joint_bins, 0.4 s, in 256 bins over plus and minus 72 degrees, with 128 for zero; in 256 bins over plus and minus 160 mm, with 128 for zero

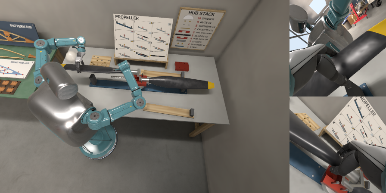R joints 85 30 -58 100 62 -85 30, 560 -93 247, 0 0 -100, 86 50 0, 42, tips 15 21 124, 20 79 125, 4 76 125. L joints 116 54 -110 94 -28 103 73, 360 250 246, -27 -16 -95, 81 49 -31, 96, tips 15 11 123, 22 -102 125, 4 -98 126. Torso joints 275. Base. Camera 4 -617 1199, 41 24 -88, 56 -83 4

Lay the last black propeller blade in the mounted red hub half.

126 127 127 128 126 130 128 71 128 128 128 128 128 128 128 128 128 125 128 127 128 126 127 125 215 128 128 128 128 128 128 128 128 128 128 128 128 128
